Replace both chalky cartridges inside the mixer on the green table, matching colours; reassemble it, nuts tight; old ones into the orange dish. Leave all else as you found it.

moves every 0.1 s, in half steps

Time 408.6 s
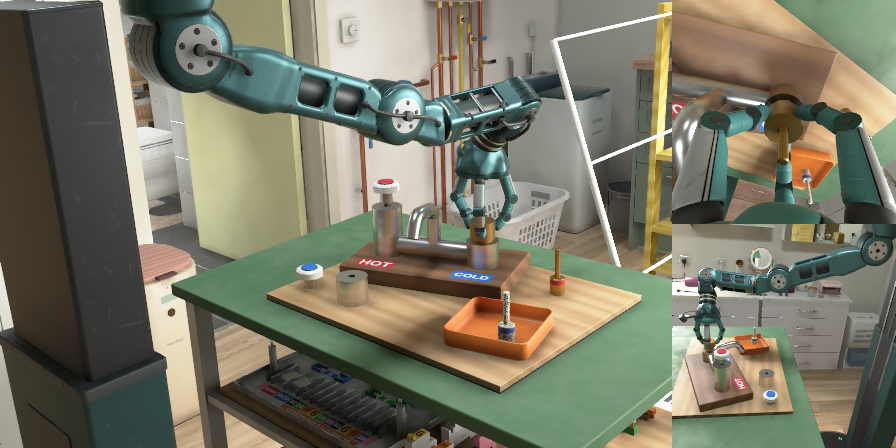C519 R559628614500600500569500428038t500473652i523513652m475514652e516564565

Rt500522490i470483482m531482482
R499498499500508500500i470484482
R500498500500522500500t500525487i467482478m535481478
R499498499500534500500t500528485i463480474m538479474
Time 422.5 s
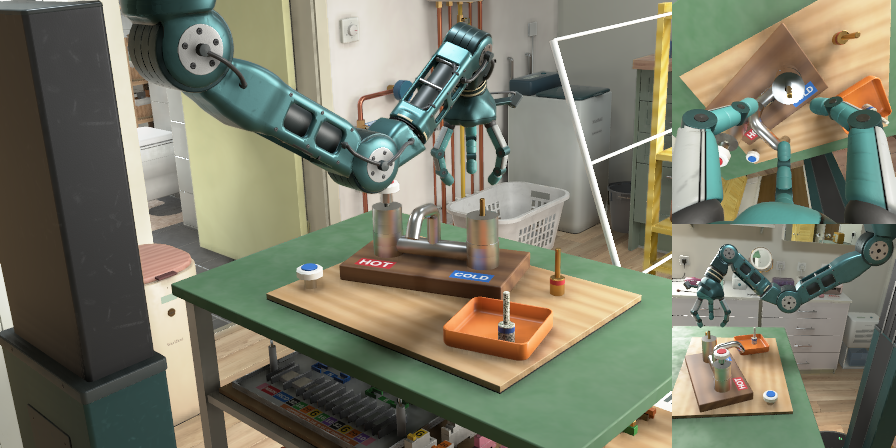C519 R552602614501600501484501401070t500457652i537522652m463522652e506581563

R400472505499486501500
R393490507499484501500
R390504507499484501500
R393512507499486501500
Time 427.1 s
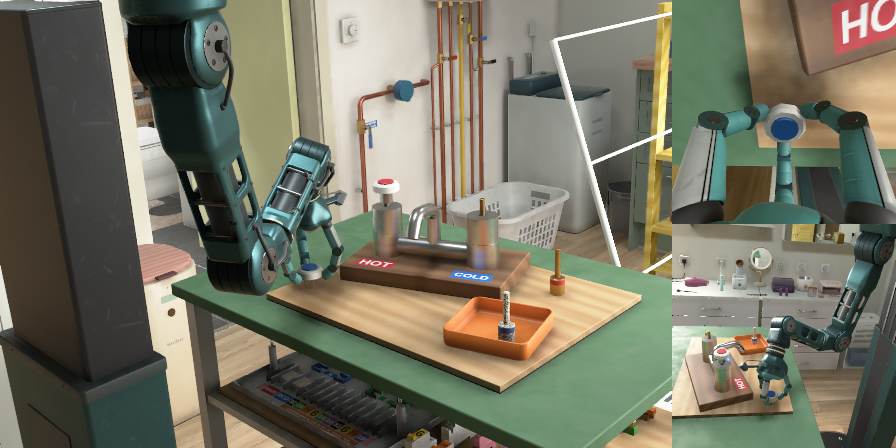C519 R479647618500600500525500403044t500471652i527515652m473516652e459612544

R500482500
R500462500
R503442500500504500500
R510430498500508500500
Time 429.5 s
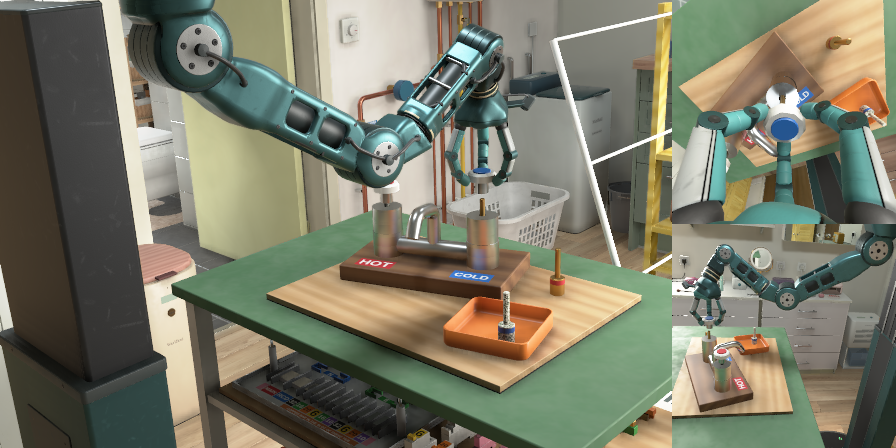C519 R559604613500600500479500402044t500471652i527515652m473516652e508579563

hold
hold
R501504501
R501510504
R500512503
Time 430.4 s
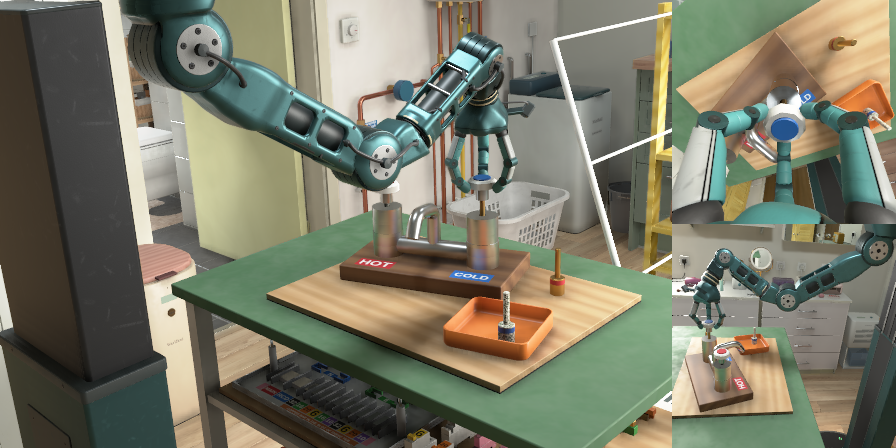C519 R559608614500600500479500402044t500471652i527515652m473516652e507580562

R500512500
R500510500
hold
hold
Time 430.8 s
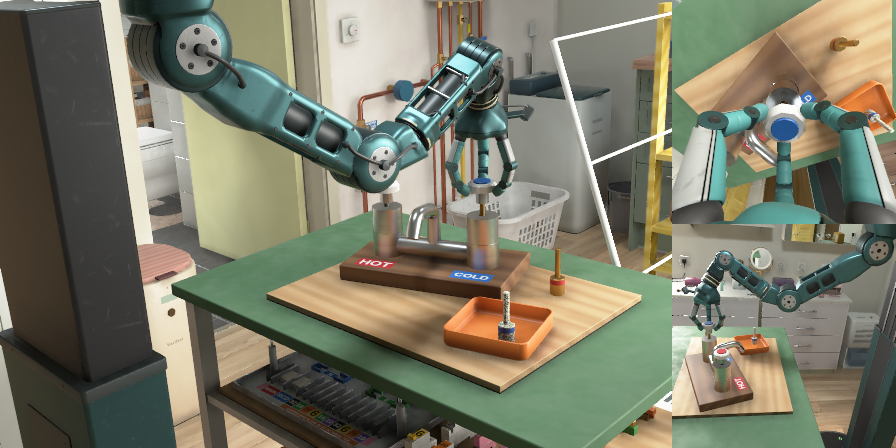C519 R559609614501600500479501402044t500471652i526515652m473516652e507581562

hold
R500514500t500524489i468483482m532482482
R503522500t500531484i461479474m539478474
R503524500i461478473
R503522500m539478474
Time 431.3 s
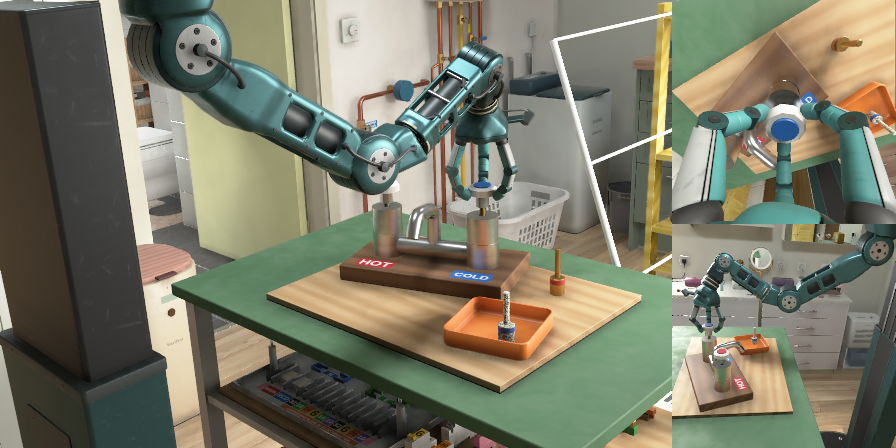C519 R559612614501600500479501402043t500472651i526515652m473515652e506581562

R503522500i461479473
R501520499i461479473
hold
R500512500i461479474m539478474
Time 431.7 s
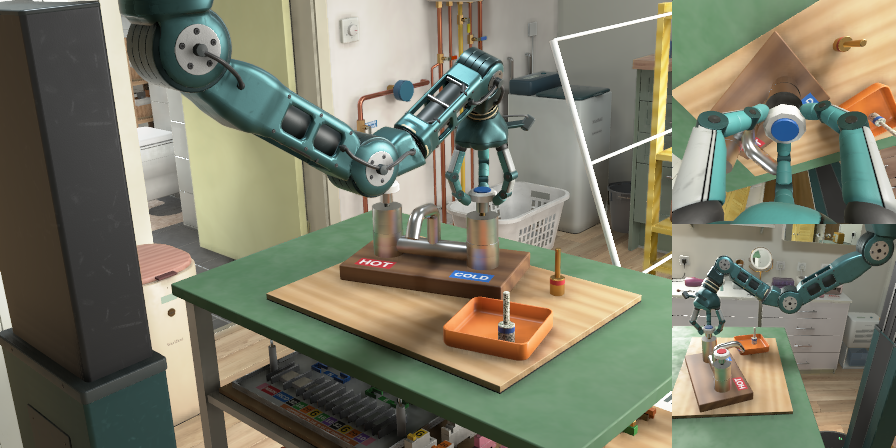C519 R559614614501600501479501402043t500472651i526515651m474515651e506582561

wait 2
R501504499t500516493i478488490m522488490
R501498499t500501500i499500500m501500500
Rt500499500i501500500m499500500
Rt500499500i501500500m499500500
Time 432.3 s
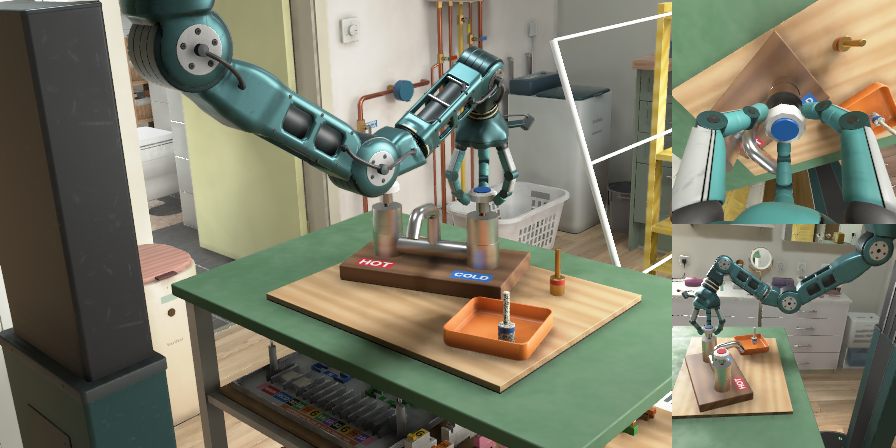C519 R559613614500600500479500402047t500470652i528516652m472516652e506582561

Rt500499500i501500500m499500500
R500500500t500498500i502501500m499501500
Rt500491500i507504500m493504500
Rt500490500
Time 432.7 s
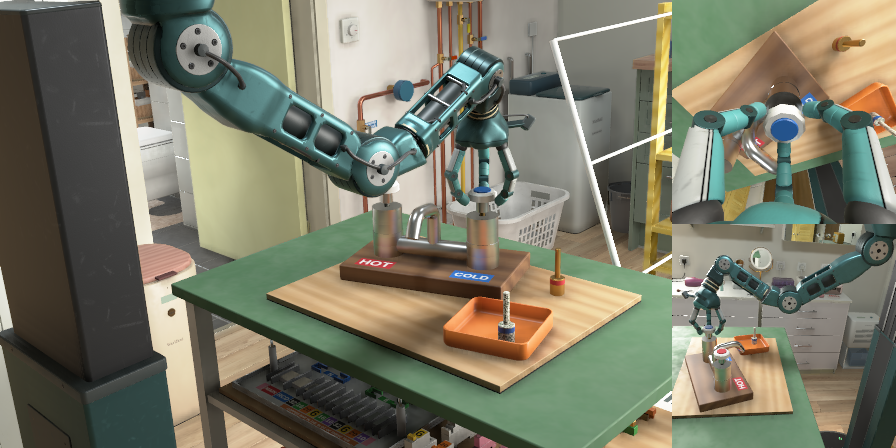C519 R559613614500600500479500402054t500466652i531518652m469518652e506582561

Rt500493500
hold
R500494500
R500480500
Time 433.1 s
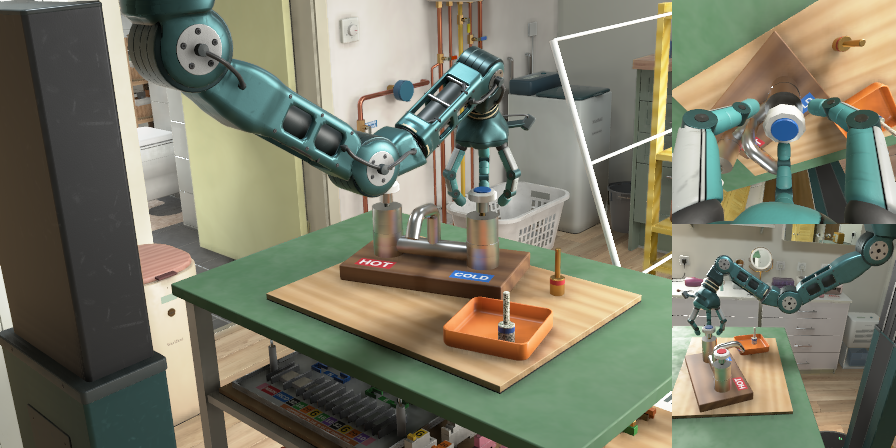C519 R559613614500600500479500402066t500459652i535520652m464521652e506582561

R500464500500498500500
R497446503500492500500
R485436507500484500500
R459440522500474500500
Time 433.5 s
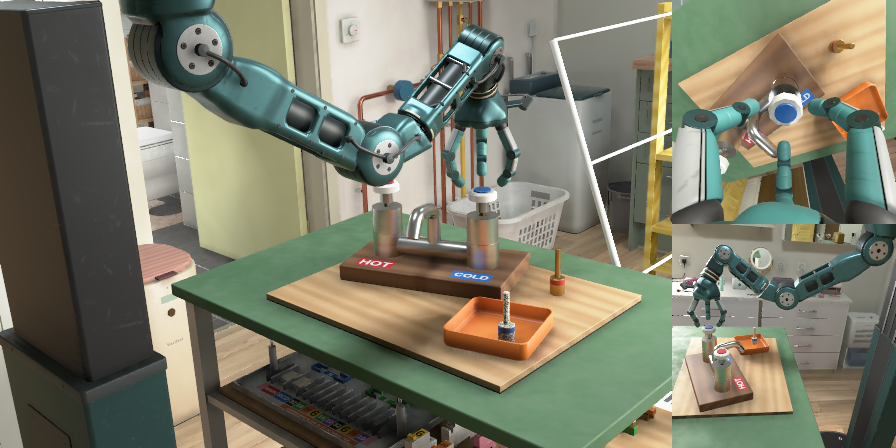C519 R558603614501600500484500401066t500459652i535520652m464521652e508578563

R434456536499466501500
R417478545499462501500
R411498548500462500500
R410510549500464500500
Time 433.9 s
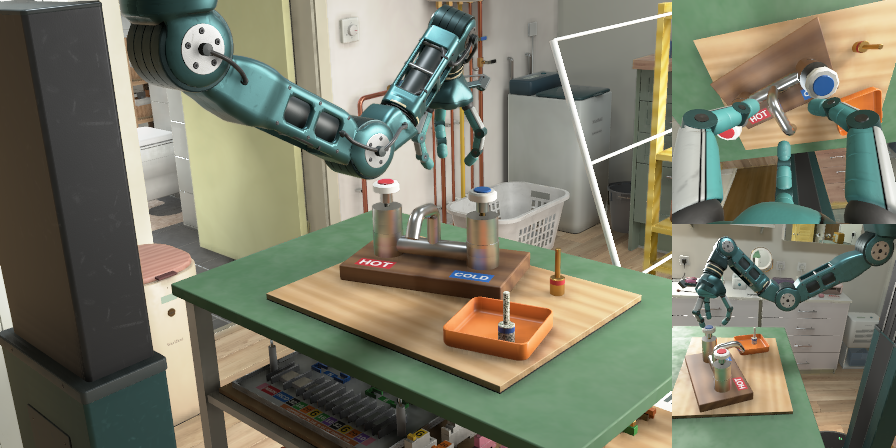C519 R542597623501600500511500401066t500459652i535520652m464521652e503578569

R411514548500464503500
R414514545500466503500
R423516539500468500500
R437518533500474500500
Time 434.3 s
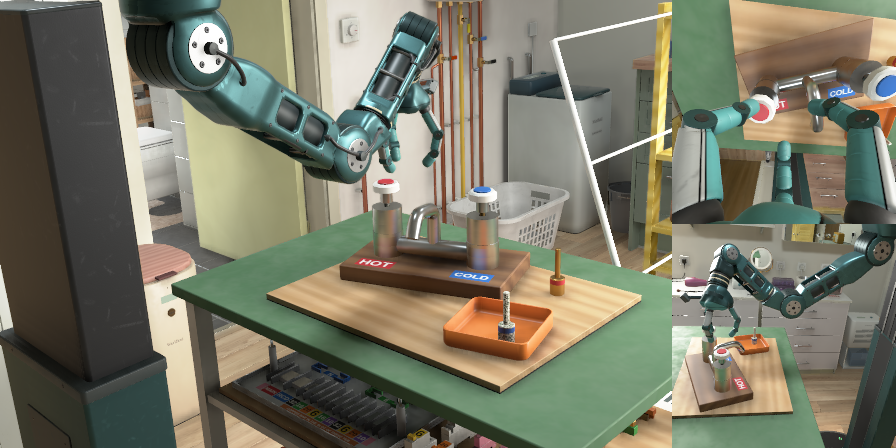C519 R524600632501600500535500406066t500459652i535520652m464521652e495581575

R452520526500482500500
R472520517
R487518507
R496510501
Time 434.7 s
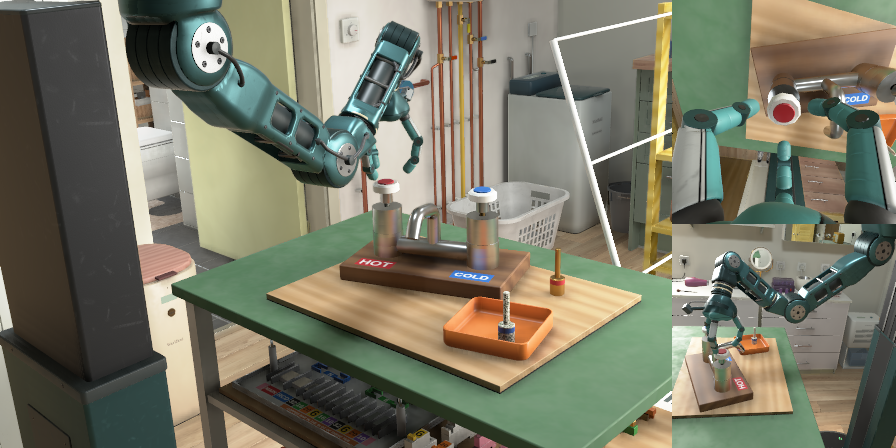C519 R517604636501600500542500409066t500459652i535520652m464521652e491583576

hold
hold
R501518499
R501534499
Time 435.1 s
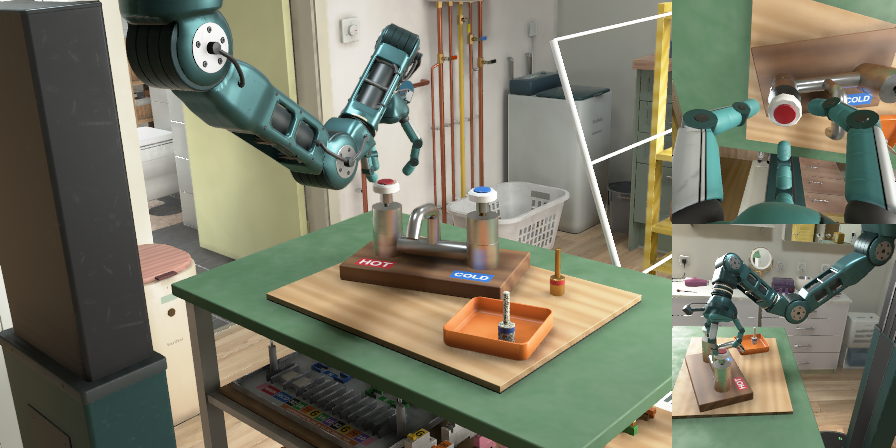C519 R517606636501600500542500409066t500459652i535520652m464521652e491583576

R501542499
R501536499
R501522499
hold
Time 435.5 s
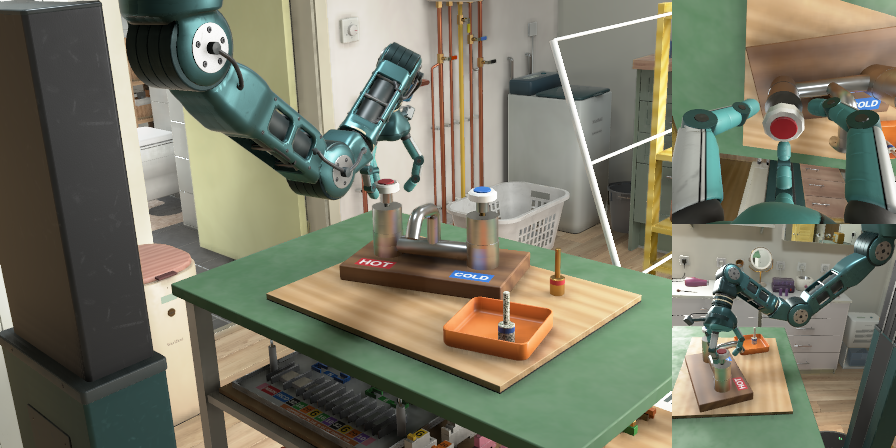C519 R517613636501600500542500409066t500459652i535520652m464521652e489586574

hold
hold
Rt500504500i496498500m504498500
hold
Rt500504500m504498500
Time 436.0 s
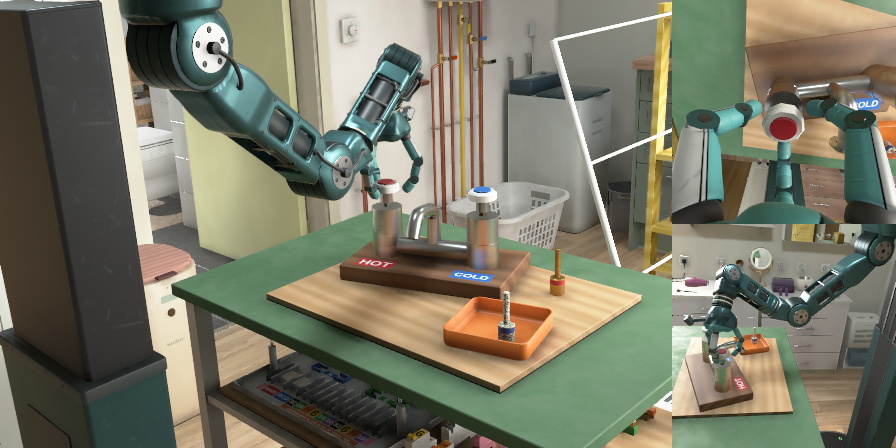C519 R517613636501600500542500409059t500462652i532519652m467519652e489586573

Rt500504500i496498500m504498500
Rt500504500m504498500
Rt500504500i496498500m504498500
Rt500504500i497498500m504498500
